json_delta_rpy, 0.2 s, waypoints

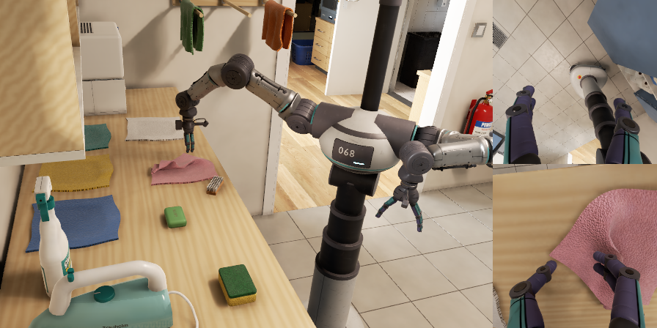R 77 -564 51, 1 1 -100, 71 70 2, 40, tips 0 -26 96, 8 25 97, -8 26 97. L 276 170 130, 0 0 -100, 0 -100 0, 83, tips 0 50 96, 8 -49 97, -8 -49 97. Camera 1260 206 740, -80 -37 -47, -45 89 6

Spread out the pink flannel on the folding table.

{"right": {"position": {"x": 2.7, "y": -7.3, "z": -21.8}, "rotation": {"roll": 0.1, "pitch": -0.3, "yaw": 0.4}, "grip": 0.48, "thumb": {"thumb_x": 0.0, "thumb_y": -0.6, "thumb_z": 0.1}, "index": {"index_x": 0.0, "index_y": 0.1, "index_z": 0.0}, "middle": {"middle_x": 0.0, "middle_y": 0.8, "middle_z": -0.1}}, "left": {"position": {"x": 0.1, "y": 0.2, "z": 0.0}}}
